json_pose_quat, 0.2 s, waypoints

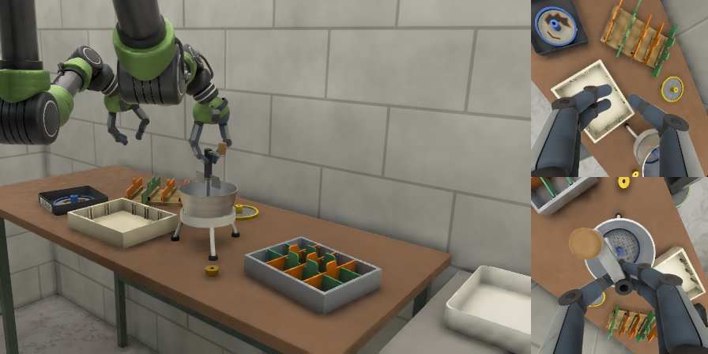R 488 239 232, -4 0 -100, -95 30 3, 6, tips 0 -10 144, 12 13 145, -12 12 146. L 390 505 253, 29 25 -92, 92 -36 19, 22, tips 0 20 145, 12 -19 147, -12 -19 147. Base. Camera -125 -812 497, 58 77 -25, 80 -59 3
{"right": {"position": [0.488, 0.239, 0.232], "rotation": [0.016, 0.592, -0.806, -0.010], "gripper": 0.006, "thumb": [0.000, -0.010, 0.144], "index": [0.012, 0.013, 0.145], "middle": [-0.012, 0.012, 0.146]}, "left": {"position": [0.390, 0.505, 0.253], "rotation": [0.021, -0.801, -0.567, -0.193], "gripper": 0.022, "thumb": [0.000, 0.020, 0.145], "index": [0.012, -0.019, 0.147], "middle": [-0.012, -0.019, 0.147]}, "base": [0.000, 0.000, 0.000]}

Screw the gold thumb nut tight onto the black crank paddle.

{"right": {"position": [0.488, 0.240, 0.226], "gripper": 0.000, "thumb": [0.000, 0.018, 0.127], "index": [0.012, -0.013, 0.130], "middle": [-0.012, -0.013, 0.133]}}
